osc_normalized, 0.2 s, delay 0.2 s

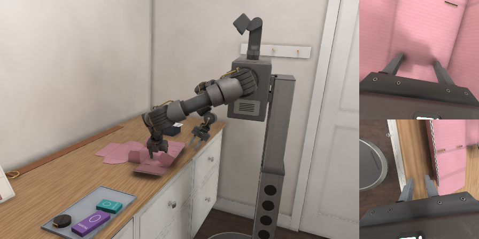R 359 -137 31, 44 18 -88, 89 0 45, 30. L 505 75 17, 1 -35 -94, -100 -1 0, 80. Base. Camera -19 1547 708, 26 -92 -28, -96 -28 4

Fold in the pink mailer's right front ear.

[0.000, 0.000, 0.000, 0.000, 0.000, 0.000, 0.45, 0.000, 0.000, 0.000, 0.000, 0.000, 0.000, -0.45, 0.000, 0.000, 0.000]
